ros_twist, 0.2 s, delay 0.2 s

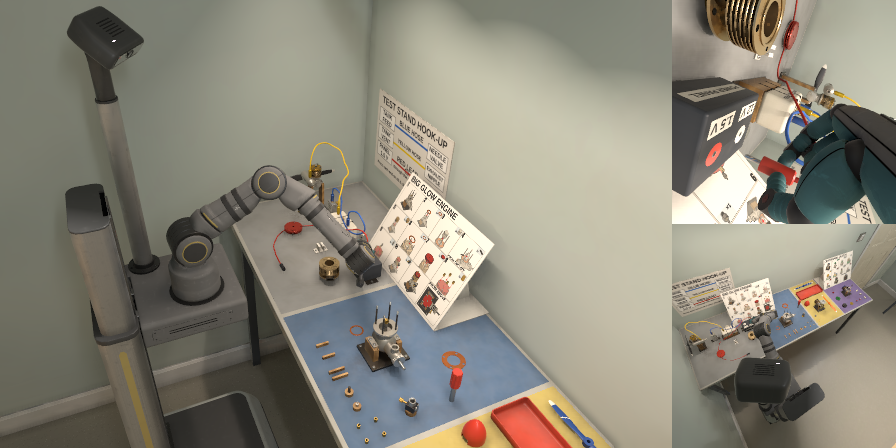R 575 -41 115, 82 31 -49, -34 94 2, 1, tips 15 28 90, 15 47 92, 5 37 53. Base. Camera -76 -1192 1108, 35 75 -57, 91 -41 2

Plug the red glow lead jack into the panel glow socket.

twist: {linear: {x: 0.061, y: 0.026, z: -0.051}, angular: {x: 0.03, y: 0.02, z: 0.00}}
gripper: {position: 0.000}
thumb: {thumb_x: 0.000, thumb_y: 0.000, thumb_z: 0.000}
index: {index_x: 0.000, index_y: 0.000, index_z: 0.000}
middle: {middle_x: 0.000, middle_y: 0.000, middle_z: 0.000}
cmd_vel: {linear: {x: 0.000, y: 0.000}, angular: {z: 0.00}}
